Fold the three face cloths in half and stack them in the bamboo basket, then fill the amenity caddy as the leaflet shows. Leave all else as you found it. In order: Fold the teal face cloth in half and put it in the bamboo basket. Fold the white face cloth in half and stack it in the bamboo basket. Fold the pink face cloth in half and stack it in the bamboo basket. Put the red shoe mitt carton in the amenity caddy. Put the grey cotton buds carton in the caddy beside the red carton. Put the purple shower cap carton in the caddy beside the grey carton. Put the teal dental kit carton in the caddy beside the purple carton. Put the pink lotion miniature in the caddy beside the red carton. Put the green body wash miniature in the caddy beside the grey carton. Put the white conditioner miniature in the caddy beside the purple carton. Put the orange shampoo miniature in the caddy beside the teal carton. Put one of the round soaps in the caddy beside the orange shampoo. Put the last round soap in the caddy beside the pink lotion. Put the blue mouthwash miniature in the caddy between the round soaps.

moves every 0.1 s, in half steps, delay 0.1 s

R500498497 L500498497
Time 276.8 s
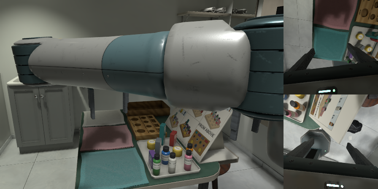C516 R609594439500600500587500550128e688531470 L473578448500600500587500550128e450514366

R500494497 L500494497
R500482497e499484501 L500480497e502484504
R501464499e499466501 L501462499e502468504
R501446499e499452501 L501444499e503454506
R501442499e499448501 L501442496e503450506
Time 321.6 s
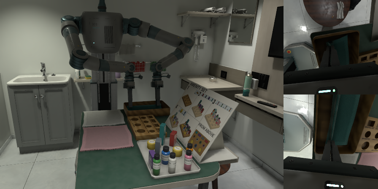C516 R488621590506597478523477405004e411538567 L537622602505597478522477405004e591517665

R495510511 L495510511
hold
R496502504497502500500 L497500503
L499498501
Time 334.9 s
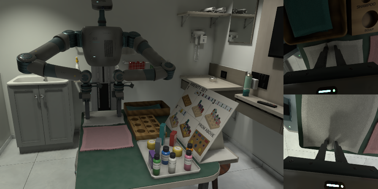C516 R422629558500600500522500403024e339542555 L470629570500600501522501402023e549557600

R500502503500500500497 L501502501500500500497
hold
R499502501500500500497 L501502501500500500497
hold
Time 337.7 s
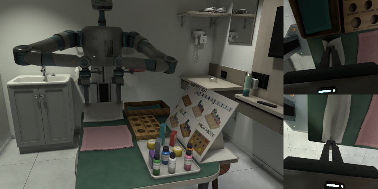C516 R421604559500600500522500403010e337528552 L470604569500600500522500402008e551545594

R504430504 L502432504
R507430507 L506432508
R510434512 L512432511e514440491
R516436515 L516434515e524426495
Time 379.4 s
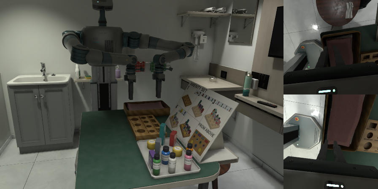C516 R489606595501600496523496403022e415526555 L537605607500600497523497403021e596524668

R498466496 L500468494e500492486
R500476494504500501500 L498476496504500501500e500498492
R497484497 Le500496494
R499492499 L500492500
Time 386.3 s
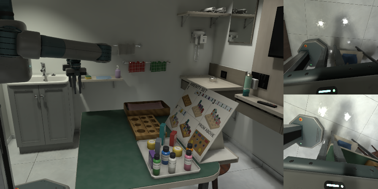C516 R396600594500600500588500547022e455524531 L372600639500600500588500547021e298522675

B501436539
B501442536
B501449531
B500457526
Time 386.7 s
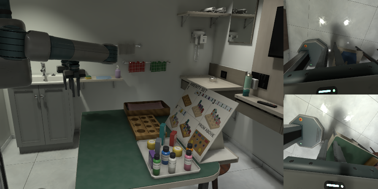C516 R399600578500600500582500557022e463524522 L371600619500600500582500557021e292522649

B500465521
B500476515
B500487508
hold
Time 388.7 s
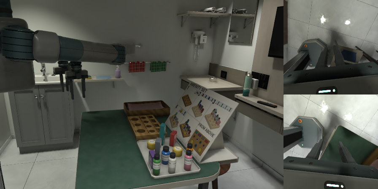C516 R409598565500600500587500549060e476523511 L370600610500600499579500561021e291522637

R582478448500546500500
R585478448500548500500
R585480448500548500500
R583480447500546500500
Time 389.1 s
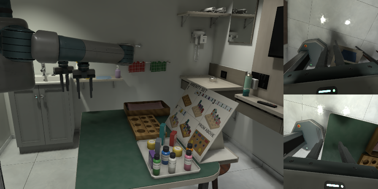C516 R423595557500600500597500523060e486522497 L370600610500600499579500561021e291522637

R583482447500546500500
R583484447499546499500e546486417
R583488447499548499500e543488414
R583490447500548500500e537488414
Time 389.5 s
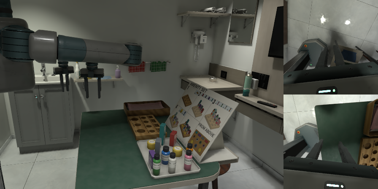C516 R438592548500600500600500495060e494520482 L370600610500600500579500561021e291522637

R582494445500548500500
R583494447500546500500
R583496447500546500500
R583498447500546500500
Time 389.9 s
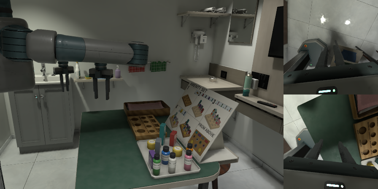C516 R452591539500600501594500467060e500519466 L370600610500600500579500561021e291522637

R582498445499548499500
R581498447499548499500
R582498448499548499500
R582500448500546500500
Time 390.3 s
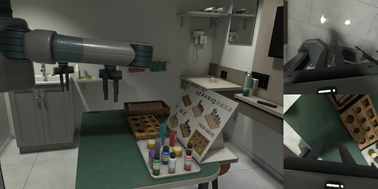C516 R466591530500600500581500442060e503519452 L370600610500600500579500561021e291522637

R583500447500546500500
R582498445500546500500e504492426
R581498447500548500500
R581498447500548500500
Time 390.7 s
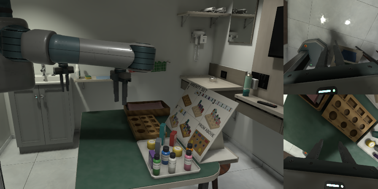C516 R481591522500600500562500422060e504518438 L370600610500600500579500561021e291522637

R579500448500548500500
R581498447500546500500
R579498448500546497500
R575498450500544497500
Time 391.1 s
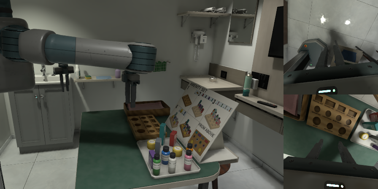C516 R495591513499600500537500407060e503518427 L370600610500600500579500561021e291522637

R567498456499540499500
R557498463500534500500
R544498470500526500500
R532498478501520499500e498494487
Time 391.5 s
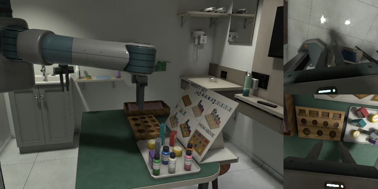C516 R506591506499600500515500401060e502518420 L371600610500600500579500561021e291522637

R518498487
hold
hold
hold
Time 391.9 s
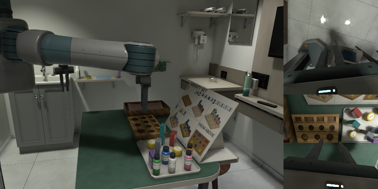C516 R509591504500600500508500400060e502517418 L370600610500600500579500561021e291522637

R510500493500504500500
R519500488500508500500
R535500481500516500500
R546500475500520500500
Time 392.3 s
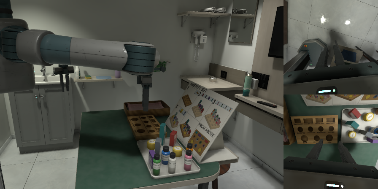C516 R512591502500600500504500400060e501517417 L370600610500600500579500561021e291522637

R556502467500526500500
R563504463500528500500
R567506461500532500500
R567508458499534499500
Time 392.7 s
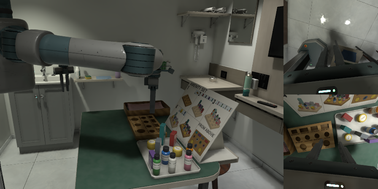C516 R523592497499600500488500401060e501518414 L371600610500600500579500561021e291522637

R567510456499536499500e497500489
R564512456500534497500e497502489
R561516453501532499500e495504485
R557522452501528499500e497510489
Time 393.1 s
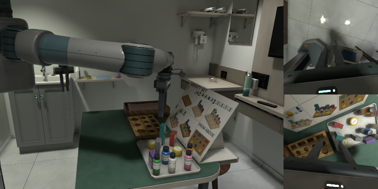C516 R534594489500600500467500405060e500518411 L371600610500600500579500561021e291522637

R552530450500522500500e495510487
R547540453499516499500
R538550459499514499500
R529560469500512497500
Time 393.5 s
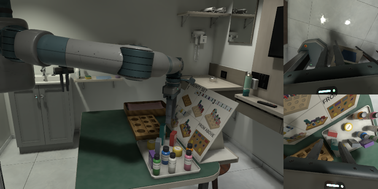C516 R543601481499600500456500410060e499520409 L371600610500600500579500561021e291522637

R516566480501510499500
R507568490
R501564496
R499554499
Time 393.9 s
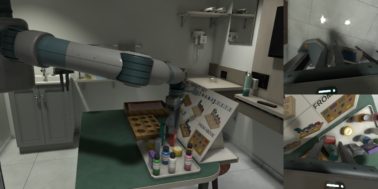C516 R545613479499600500453500412060e499525410 L371600610500600500579500561021e291522637

R497542500
R499530499
R499516499
hold
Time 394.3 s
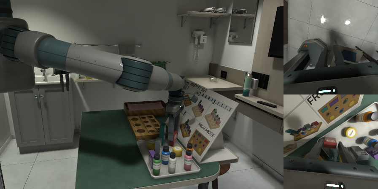C516 R545619479500600500453500412060e498528411 L371600610500600500579500561021e291522637

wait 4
R497498500
hold
hold
R497498500500500500496
hold
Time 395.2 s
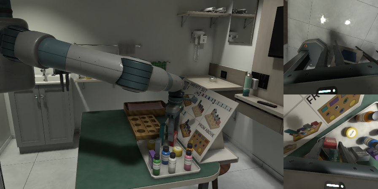C516 R545619479500600500453500412056e498529411 L371600610500600500579500561021e291522637

R499498499500500500496
hold
R499498499500500500496
hold
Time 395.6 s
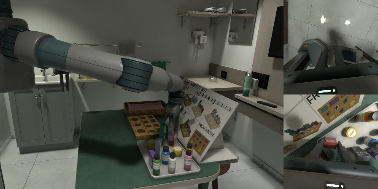C516 R545619479500600500453500412048e498529411 L371600610500600500579500561021e291522637

R499498499500500500496
hold
R499498499500500500496
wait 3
R499490499
R499480499
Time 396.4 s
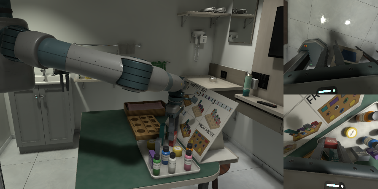C516 R545619479500600500453500412045e498529411 L371600610500600500579500561021e291522637

R500466500500498500500
R499460501500492500500e503478500
R502460510500482500500
R505466518500472500500
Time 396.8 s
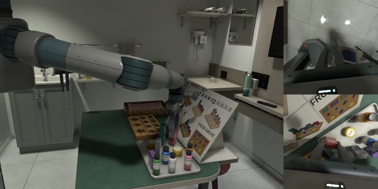C516 R545614479500600500455500411045e499525410 L371600610500600500579500561021e291522637

R507474531500464500500
R507480539500460500500
R500486544500460500500
R494490541499460499500
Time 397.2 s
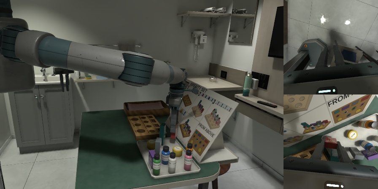C516 R546610485499600500475500403045e500524416 L371600610500600500579500561021e291522637

R484494543500460497500
R479496543501460499500
R473496549500460500500
R472496550500462500500e507498539
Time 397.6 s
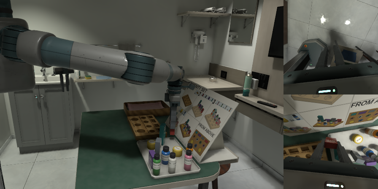C516 R544609492500600500499500400045e501525421 L371600610500600500579500561021e291522637

R466498550500470500500e507496539
R462500549501480501500
R457502545501486501500
R457504542500488500500
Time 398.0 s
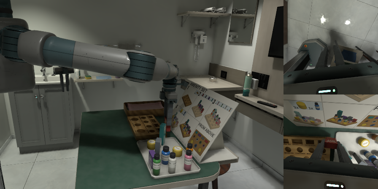C516 R539609501500600500516500401045e502524426 L371600610500600500579500561021e291522637

R463510534500490500500
R471514525500490500500
R482518513
R492516506
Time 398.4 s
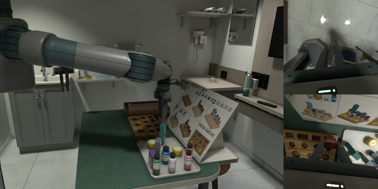C516 R533611507500600500522500402045e502526430 L370600610500600500579500561021e291522637

R497512500
hold
hold
hold
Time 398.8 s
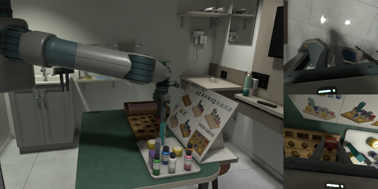C516 R532613508500600500523500403045e502527430 L371600610500600500579500561021e291522637

R500500497
R500504497
R500508497
R499510499
hold
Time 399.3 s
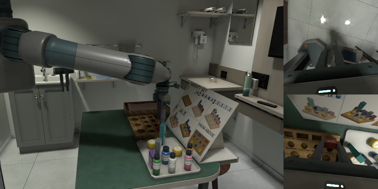C516 R532615508500600500523500403045e502528430 L371600610500600500579500561021e291522637

hold
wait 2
R499504499
R499510499
R499516499
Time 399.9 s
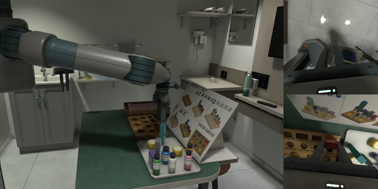C516 R532616508500600500522500403045e502529430 L370600610500600500579500561021e291522637

R499514499
R499512499
R499508499
hold
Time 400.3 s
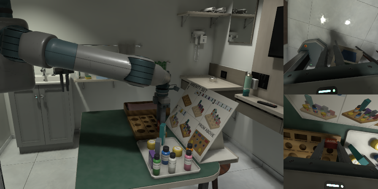C516 R532618508500600500522500403045e502530431 L371600610500600500579500561021e291522637

hold
R500500497500500500510
R500498497500500500509
hold
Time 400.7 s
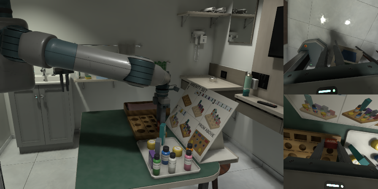C516 R532619508500600500522500403055e502530431 L370600610500600500579500561021e291522637

hold
hold
hold
hold
R499498499
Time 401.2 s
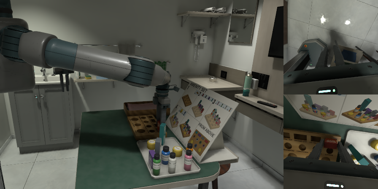C516 R532618508500600500522500403054e502530431 L371600610500600500579500561021e291522637

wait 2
R499484499
R497468497
R494446495
R490436488500502500500e504466484
R472440468500506500500e500464459
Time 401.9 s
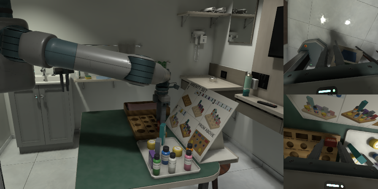C516 R532613508500600500522500403054e502526429 L371600610500600500579500561021e291522637

R453452448500508500500
R439470428500514500500
R437482418501520501500
R441492411500526503500
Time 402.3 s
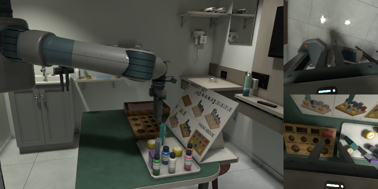C516 R524605499501600500517500401054e500522416 L370600610500600499579500561021e291522637

R449496408500528503500
R469498405499528501500
R490500403499528501500
R511500401499526501500e469488422
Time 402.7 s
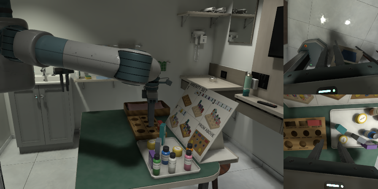C516 R517604483501600500500500400054e496522400 L371600610500600500579500561021e291522637

R523500400499524501500e468488426
R528500400500524500500e468484432
R531502403500524500500
R529510417500524500500
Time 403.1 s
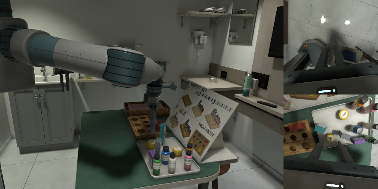C516 R521605466500600500485500401054e490519387 L371600610500600500579500561021e291522637

R524520434500524500500
R513538460
R505550480
R500550494
